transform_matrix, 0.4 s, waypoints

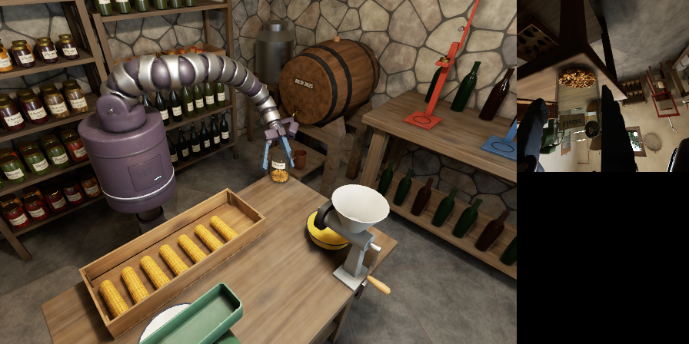R 374 545 56, 74 -21 -64, 28 96 0, 116. Camera 1051 -277 820, -58 54 -60, 68 74 1
matrix: -0.610 0.281 0.740 0.374 0.181 0.960 -0.215 0.545 -0.771 0.003 -0.637 0.056; gripper: 0.116

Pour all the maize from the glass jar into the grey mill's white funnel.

matrix: -0.613 0.279 0.739 0.385 0.180 0.960 -0.213 0.536 -0.769 0.003 -0.639 0.045
